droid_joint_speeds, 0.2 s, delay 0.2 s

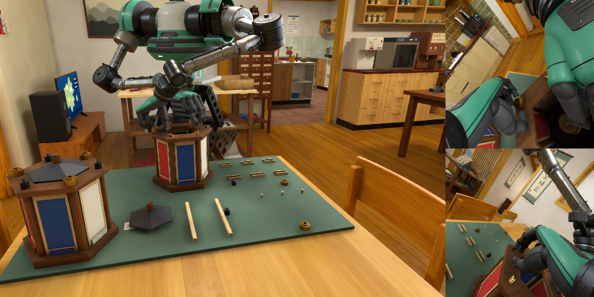R joints 38 13 -84 106 9 -33 32, 273 252 215, 16 47 -87, 29 82 50, 15, tips 15 32 124, 24 62 125, 6 62 125, -10 40 66, -21 39 60. L joints 74 61 -97 103 109 -49 -61, 398 160 192, 0 2 -100, -1 100 2, 19, tips 17 -23 107, 17 -70 108, 6 -44 73, -10 -40 64, -21 -39 58. Torso joints 371. Base. Camera 1122 775 468, -84 -42 -34, -45 89 0

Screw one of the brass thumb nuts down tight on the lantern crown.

[0.00, 0.00, 0.00, 0.00, 0.00, 0.00, 0.00, 0.69, 0.000, 0.000, 0.000, 0.000, 0.000, 0.000, 0.000, 0.000, 0.000, 0.000, 0.000, 0.000, 0.000, 0.000, 0.000, -0.09, 0.18, -0.03, 0.45, -1.76, 0.22, 2.49, 0.80, 0.000, 0.000, 0.000, 0.000, 0.000, 0.000, 0.000, 0.000, 0.000, 0.000, 0.000, 0.000, 0.000, 0.000, 0.000, 0.001, 0.000, 0.000, 0.00]
